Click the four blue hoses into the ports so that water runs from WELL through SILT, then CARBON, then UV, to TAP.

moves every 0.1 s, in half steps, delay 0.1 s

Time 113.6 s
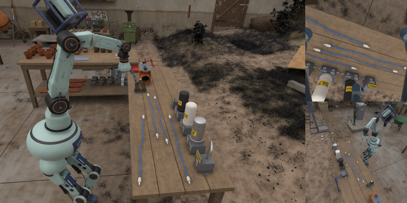C529 R459646585500600500507500600142t500418647i571541647m429541647e392567533

hold
B503502502
B511506505
B523513511
B534519516
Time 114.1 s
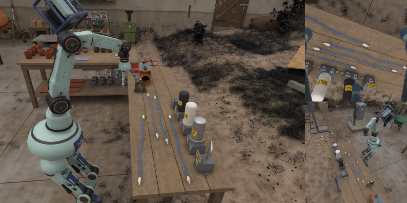C529 R460645587501600501506499600142t500418647i571541647m429541647e393567534

B542525520
B548529523
B552531526
B554532527
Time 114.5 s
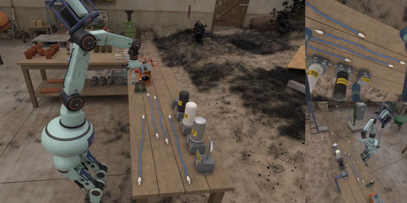C529 R474646601501600500500500600142t500418647i571541647m429541647e410567545

B554532526
B550530525
B545527522
B538522519
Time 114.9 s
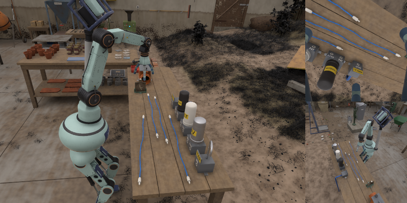C529 R494646625500600500491500600142t500418647i571541647m429541647e432567561

B529517514
B518510509
hold
hold
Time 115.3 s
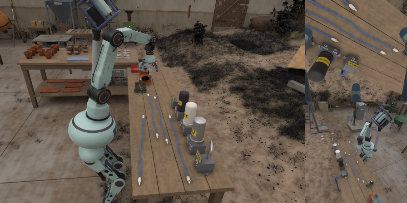C529 R502646635500600500487500599142t500418647i571541647m429541647e444567571

hold
hold
hold
hold
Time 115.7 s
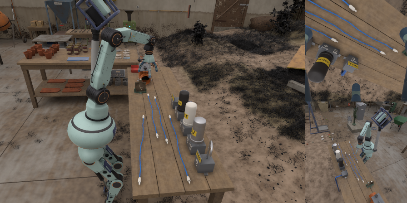C529 R500646634500600500488500599142t500418647i571541647m429541647e444567570

hold
hold
R500504500
R500512500e500512500
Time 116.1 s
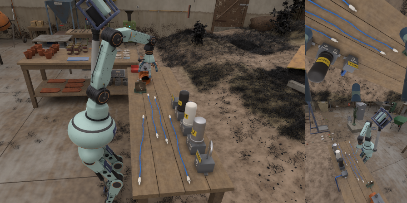C529 R500646634500600500488500599142t500418647i571541647m429541647e444567570

R498524500e500528500
R496534500e500542498
R496540500500500500500e500548498
R500550500e502550500
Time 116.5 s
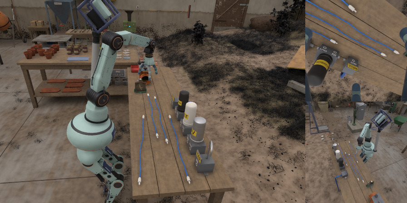C529 R500652634500600500488500599142t500418647i571541647m429541647e444572570

R504550500e502548500
R504544500e502544500
R500538500e500542500
R500540500e500542498
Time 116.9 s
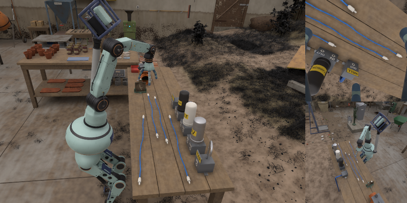C529 R500663634500600500488500599142t500418647i571541647m429541647e445582570

R500540500e502542500
R502542500e502542500
R500542500e502540500
R500540500e502540498
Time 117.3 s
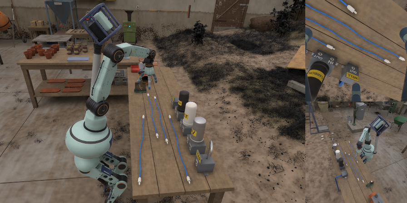C529 R501672634500600500488500599142t500418647i571541647m429541647e445591570

R500540502e502540498
R502544500e504540498
R502542500e504540498
R500540500e504540498
